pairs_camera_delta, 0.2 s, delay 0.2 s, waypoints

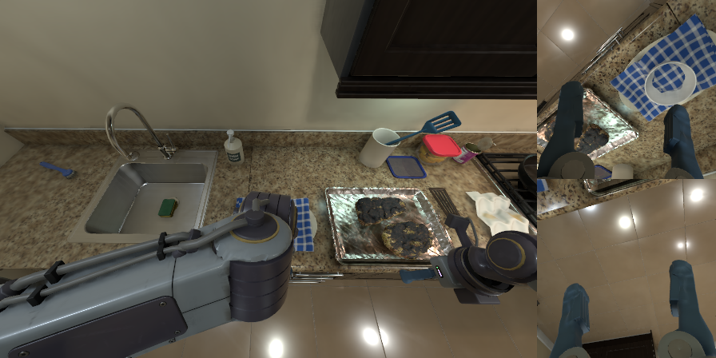R 326 200 367, 0 56 83, 100 1 0, 72. L 11 150 368, 6 57 82, -55 -67 50, 72. Base. Camera 737, 0 -56 -83

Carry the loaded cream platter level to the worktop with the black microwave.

R: position x=-5 y=-11 z=+19 rotation rx=-3.2 ry=-2.3 rz=-3.5 grip=-40 | L: position x=-28 y=-8 z=+17 rotation rx=-2.1 ry=+7.8 rz=+3.2 grip=-40 | base forward=+0 left=+0 turn_left=+0.1
